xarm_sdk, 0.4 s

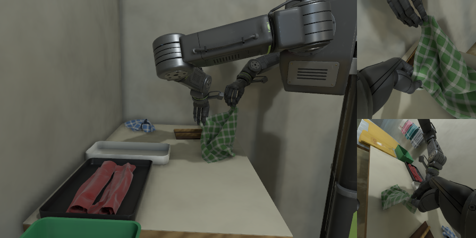R 314 -187 182, 8 25 -96, 33 90 26, 0, tips 13 38 102, 19 47 105, 4 46 104, -11 42 103, -24 44 92. L 405 -82 112, 1 -1 -100, -22 97 -1, 0, tips 14 -37 102, 17 -49 105, 4 -49 104, -11 -46 103, -23 -46 92. Base. Camera 66 878 373, 41 -88 -24, -90 -43 2
right.set_servo_cartesian([313.7, -186.5, 181.5, 164.7, -0.4, 159.8])
right.set_gripper_position(0)
right.move_thumb(13.2, 38.1, 101.9)
right.move_index(18.5, 46.6, 104.7)
right.move_middle(3.9, 46.0, 104.3)
right.move_ring(-10.7, 42.4, 102.5)
right.move_little(-23.6, 44.3, 91.8)
left.set_servo_cartesian([405.3, -82.4, 111.7, -179.4, 0.5, -167.0])
left.set_gripper_position(0)
left.move_thumb(13.6, -37.1, 101.8)
left.move_index(16.9, -49.0, 104.7)
left.move_middle(3.5, -49.0, 104.3)
left.move_ring(-10.9, -45.6, 102.6)
left.move_little(-23.3, -46.3, 91.6)
base.move(0.0, 0.0, 0.0)

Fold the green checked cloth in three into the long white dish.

right.set_servo_cartesian([338.6, -178.2, 206.1, 165.9, -0.5, 162.2])
right.move_thumb(14.5, 50.3, 95.9)
right.move_index(17.2, 37.0, 100.7)
right.move_middle(4.1, 42.7, 102.8)
right.move_little(-23.5, 44.3, 91.8)
left.set_servo_cartesian([415.0, -53.6, 147.7, -178.5, 0.3, -157.9])
left.move_thumb(14.5, -49.7, 95.9)
left.move_index(16.6, -40.0, 101.5)
left.move_middle(3.7, -45.3, 102.7)
left.move_ring(-10.9, -45.5, 102.6)
left.move_little(-23.2, -46.3, 91.6)
base.move(0.0, -0.1, 0.0)
